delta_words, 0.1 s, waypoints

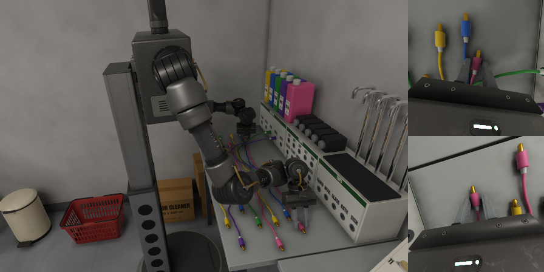R 315 728 653, 4 91 -42, -99 -1 -12, 26. L 213 725 1333, 4 91 42, 99 1 -10, 26. Base. Camera 745, -3 46 89, 100 6 0

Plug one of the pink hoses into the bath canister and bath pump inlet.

R right 1 tipright 1 close 26 L down 3 near 1 ccw 1 tipright 1 close 26 B500500500
